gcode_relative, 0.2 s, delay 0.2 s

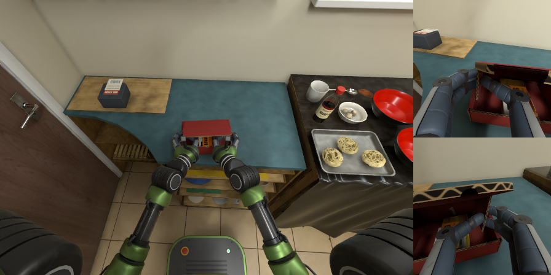R 540 -83 108, 93 -14 -33, -13 -99 5, 0, tips 0 -4 141, 12 14 146, -12 8 144. L 539 89 110, 93 15 -33, 14 -99 -5, 0, tips 0 5 141, 12 -13 146, -12 -13 146. Base. Head 0 57. Camera 100 -1 778, 54 0 -84, 0 -100 0

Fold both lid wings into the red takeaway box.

T1 G91 G1 X0.0 Y0.0 Z0.0 A0.2 B-0.3 C-0.3 S0.0
T1 M100 (thumb) 0.0 0.9 -0.1
T1 M100 (index) 0.0 -1.6 -0.5
T1 M100 (middle) 0.0 -2.3 -0.5
T2 G91 G1 X0.0 Y0.0 Z0.0 A0.0 B0.0 C0.0 S22.7
T2 M100 (thumb) 0.0 9.9 2.9
T2 M100 (index) 0.0 -7.6 1.1
T2 M100 (middle) 0.0 -9.5 0.2
